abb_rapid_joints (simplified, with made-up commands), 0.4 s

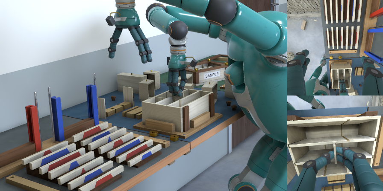R joints 122 50 -80 124 98 -80 57, 370 -19 123, 3 6 -100, 72 69 7, 0, tips 0 -8 145, 12 7 146, -12 7 146. L joints 138 63 -87 64 -69 107 -17, 583 247 327, -1 0 -100, 63 -77 -1, 126, tips 0 75 145, 12 -74 147, -12 -74 147. Torso joints 392. Base. Camera 753 1672 598, -14 -95 -27, -99 16 -5
T_ROB_R: MoveAbsJ [122.2,49.6,-80.1,123.8,98.0,-79.6,56.8], v10, fine, tool0;
T_ROB_R: g_MoveTo 0.0;
T_ROB_R: Set_thumb [0.0,-8.2,144.7];
T_ROB_R: Set_index [11.5,7.1,146.3];
T_ROB_R: Set_middle [-11.5,7.5,146.2];
T_ROB_L: MoveAbsJ [137.9,62.7,-87.3,64.5,-68.7,106.9,-17.5], v10, fine, tool0;
T_ROB_L: g_MoveTo 126.1;
T_ROB_L: Set_thumb [0.0,75.1,145.4];
T_ROB_L: Set_index [11.5,-74.0,146.6];
T_ROB_L: Set_middle [-11.5,-74.0,146.6];
Set_torso [391.9];
Set_base [0.0,0.0,0.0];

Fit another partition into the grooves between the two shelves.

T_ROB_R: MoveAbsJ [119.7,48.7,-81.9,124.1,94.3,-78.1,57.5], v60, fine, tool0;
T_ROB_R: Set_thumb [0.0,19.6,127.8];
T_ROB_R: Set_index [11.5,-16.6,132.5];
T_ROB_R: Set_middle [-11.5,-15.2,134.5];
T_ROB_L: MoveAbsJ [137.9,62.6,-87.3,64.2,-68.7,106.9,-17.6], v10, fine, tool0;
Set_base [0.0,0.1,0.0];
